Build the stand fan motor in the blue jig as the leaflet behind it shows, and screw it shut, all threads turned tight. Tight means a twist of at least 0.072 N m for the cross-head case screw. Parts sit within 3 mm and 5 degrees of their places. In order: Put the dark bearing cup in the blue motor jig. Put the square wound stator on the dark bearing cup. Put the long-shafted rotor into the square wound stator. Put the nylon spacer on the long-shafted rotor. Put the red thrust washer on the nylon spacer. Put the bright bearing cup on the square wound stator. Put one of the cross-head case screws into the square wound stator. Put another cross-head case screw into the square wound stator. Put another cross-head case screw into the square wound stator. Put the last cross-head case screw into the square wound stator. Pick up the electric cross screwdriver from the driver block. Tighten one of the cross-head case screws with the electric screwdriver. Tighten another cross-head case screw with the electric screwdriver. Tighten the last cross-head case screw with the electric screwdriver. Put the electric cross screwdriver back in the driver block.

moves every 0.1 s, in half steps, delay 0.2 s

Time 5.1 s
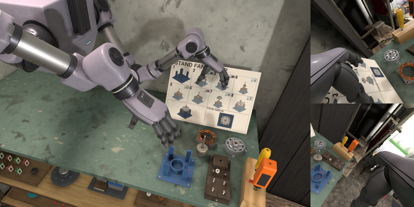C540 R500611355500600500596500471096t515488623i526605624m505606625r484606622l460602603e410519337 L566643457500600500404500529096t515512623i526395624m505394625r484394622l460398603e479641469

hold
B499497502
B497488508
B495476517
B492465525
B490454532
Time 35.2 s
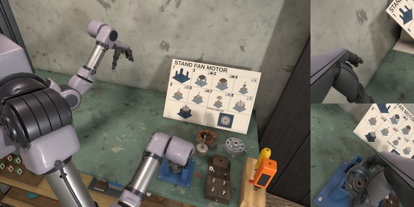C540 R526687384501600500530500595079t515502625i525596626m505596625r488542556l472539551e469653300 L462643501500600500433500426096t515512623i526395624m505394625r484394622l460398603e414641427

Rt502521500i499490501m500490500r500501500l500501500
Rt501507500i500496500m500497500
Rt500499500i500501500m500501500r500499500l500499500
Rr500499500l500499500
Rt500499500m500501500
Ri500501500m500501500
Rt500498500i500503500m500503500
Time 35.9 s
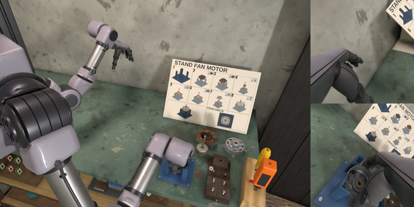C540 R526688384501600500530500595083t515499624i525598626m505598625r488542556l472539551e469654300 L462643501500600500433500426096t515512623i526395624m505394625r484394622l460398603e414641427

Rt500491499i501505499m500506500r500499503l500499502
R500496500t500489499i501506499m500507500r500499505l500499505
R500486500t500492499r500499507l500500506
R502472501500502500500i500503499m500502500r500499506l500499505
R503456507500508500500r500500504l500499504
R503448517500518500500r500500503
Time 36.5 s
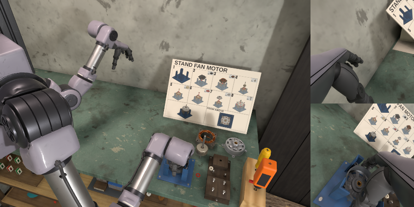C540 R526686384501600500530500595096t515489623i526605625m505605625r489540562l473538556e470653300 L462643501500600500433500426096t515512623i526395624m505394625r484394622l460398603e414641427

R504450534500528500500i500502499
R506462548500534500500
R508478556500536500500
R507492558500536500500
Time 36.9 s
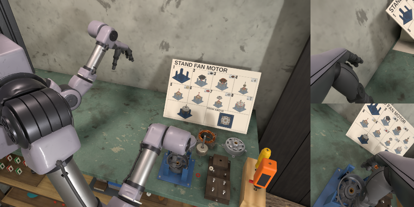C540 R527676388501600500542500591096t515489623i526602626m505605625r489540566l473537559e469656307 L462643501500600500433500426096t515512623i526395624m505394625r484394622l460398603e414641427

R506498555497536501500
R507500551497536501500
R511500548498536499500
R512500547498536499500
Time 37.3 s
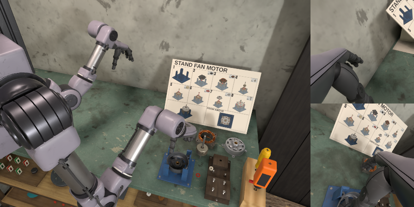C540 R529673401500600500567500574096t515489623i525601626m505605625r489540566l473537559e457661339 L462643501500600500433500426096t515512623i526395624m505394625r484394622l460398603e414641427

R517500546499536497500
R522500539501536498500
R527500535500536500500
R532498531498534499500
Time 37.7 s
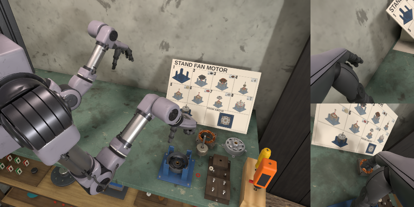C540 R531673410500600500582501557096t515489623i525601626m505605625r489540566l473537559e453660352 L462643501500600500433500426096t515512623i526395624m505394625r484394622l460398603e414641427

R536498529498536499500
R539500524501536498500
R543500519501536498500
R544500513500536500500
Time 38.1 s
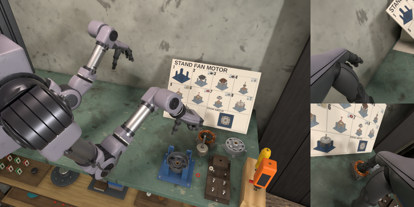C540 R538673416499600499594501533096t515489623i525601626m505605625r489540566l473537559e456656363 L462643501500600500433500426096t515512623i526395624m505394625r484394622l460398603e414641427

R546500510500536500500
R548500508498534499500
R550500508498534499500
R553504507501536498500
